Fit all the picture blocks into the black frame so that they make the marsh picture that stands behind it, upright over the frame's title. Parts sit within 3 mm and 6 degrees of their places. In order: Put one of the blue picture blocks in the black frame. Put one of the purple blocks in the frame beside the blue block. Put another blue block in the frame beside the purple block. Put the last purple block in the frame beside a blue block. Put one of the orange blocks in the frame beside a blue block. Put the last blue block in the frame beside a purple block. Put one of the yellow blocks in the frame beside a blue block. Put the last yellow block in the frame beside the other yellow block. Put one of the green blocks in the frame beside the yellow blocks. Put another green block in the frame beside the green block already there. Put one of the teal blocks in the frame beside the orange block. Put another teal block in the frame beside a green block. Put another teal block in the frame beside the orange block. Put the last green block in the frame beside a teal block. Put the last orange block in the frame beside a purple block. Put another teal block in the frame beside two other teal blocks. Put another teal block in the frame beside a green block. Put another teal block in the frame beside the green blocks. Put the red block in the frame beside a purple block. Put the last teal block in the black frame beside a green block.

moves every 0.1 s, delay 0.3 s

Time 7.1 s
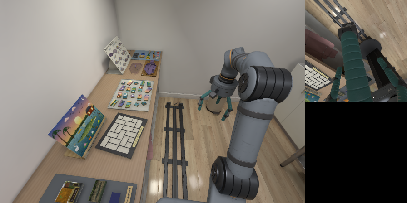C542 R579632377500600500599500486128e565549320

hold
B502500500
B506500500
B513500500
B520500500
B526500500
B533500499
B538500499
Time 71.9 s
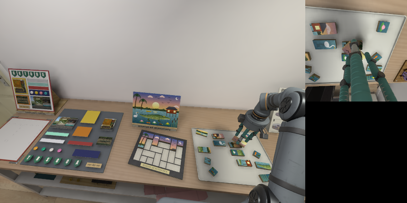C542 R623674358501600500581499559049e603567315

R436500497500544501500e467493501
R435500498500546501500
R435500498500546501500
R435500498500545500500
R436500498500545500500
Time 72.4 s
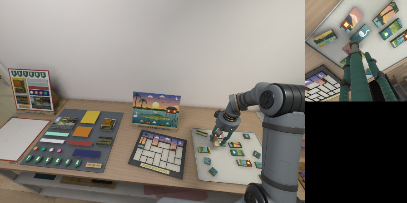C542 R588674358501600500599499484049e583559316

R436499498500544501500
R435500498500543501500
R436500498500541501500
R436501498500540500500
R439502498500537500500e465506503
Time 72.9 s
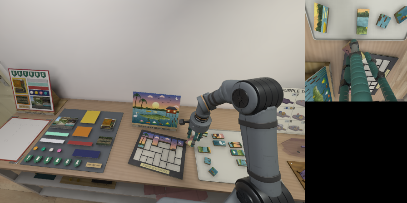C542 R550674358501600500548500412049e559557319

R445504498501533500500
R457508498501529501500
R467512499501525501500
R482513500500516501500
R494512501500508501500
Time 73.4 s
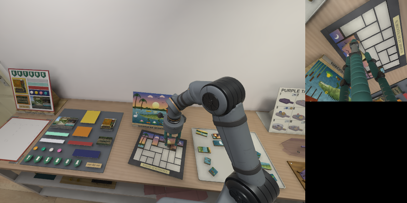C542 R521675358501600500490500400049e543559322

R500507500
hold
R501500500
hold
hold
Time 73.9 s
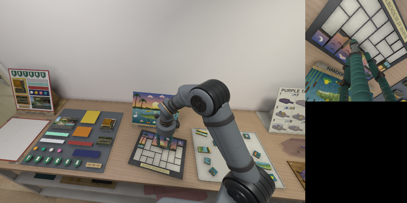C542 R514680358500600500470500405049e536563325

hold
R500503500
R500506501
R500507501
R500505500
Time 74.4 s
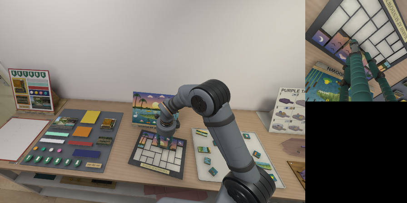C542 R514681358500600500470500405049e537563325

R500504500
R500502500500500500510
R500501500500500500506
hold
hold
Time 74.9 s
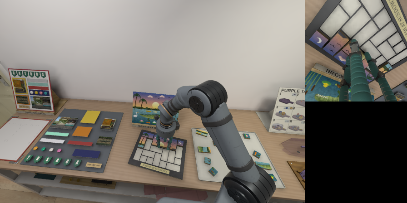C542 R514684358500600500470500405050e536565326

hold
hold
R500493500
R503487501500500500507
R515485505500501500500
R530487511
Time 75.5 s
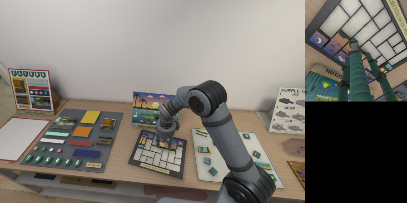C542 R514683358500600500470500405056e536565326

R546491517500502500500
R555495519500502500500
R559498520500503500500
R560500521500503500500
R560501521500503500500
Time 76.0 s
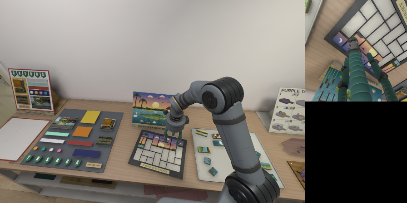C542 R530677363500600500468500405063e545561325

R559501521500503499500
R555501519500503499500
R549503518
R541506515501502499500
R529509511
